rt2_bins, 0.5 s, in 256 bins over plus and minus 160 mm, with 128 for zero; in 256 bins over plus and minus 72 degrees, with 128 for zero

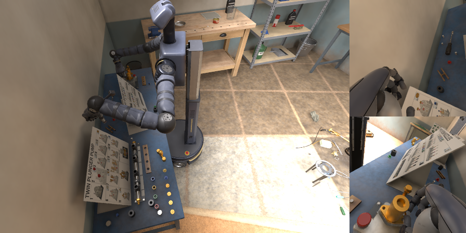R 493 -230 912, -22 0 -97, -32 95 7, 0, tips 18 35 106, 19 56 108, 6 44 64, -10 43 57, -22 41 52. L 420 461 1153, 0 0 -100, -88 48 0, 23, tips 17 -21 106, 16 -73 108, 6 -44 74, -10 -40 66, -21 -39 60. Base. Camera -46 1007 1860, 6 -63 -77, -100 -5 -4

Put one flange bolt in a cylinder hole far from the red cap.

0 129 128 121 128 128 128 255 129 129 128 129 128 129 128 128 128 128 128 128 128 128 128 128 128 128 128 128 128 194 128 128 128 128 128 128 128 128 128 128 128 128 128 128 128 128 128 128
